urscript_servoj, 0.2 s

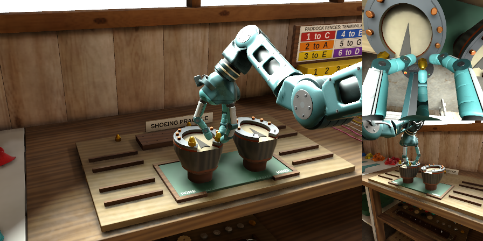R joints 9 51 59 38 -96 115, 649 -20 1030, 0 0 -100, -43 -91 0, 28, tips 0 -23 152, 19 11 152, -19 11 152. Torso joints 754. Base. Camera -52 469 1417, 81 -44 -38, -48 -88 0
servoj([0.1532, 0.8941, 1.0355, 0.6650, -1.6717, 2.0151])
rq_move(207)
set_thumb([0.000, -0.023, 0.152])
set_index([0.019, 0.011, 0.152])
set_middle([-0.019, 0.011, 0.152])
set_torso([0.754])
set_base([0.000, 0.000, 0.0000])

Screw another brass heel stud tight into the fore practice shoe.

servoj([0.1565, 1.0250, 0.7503, 0.7088, -1.7976, 1.6209])
set_index([0.020, 0.011, 0.152])
set_base([0.000, 0.000, -0.0004])
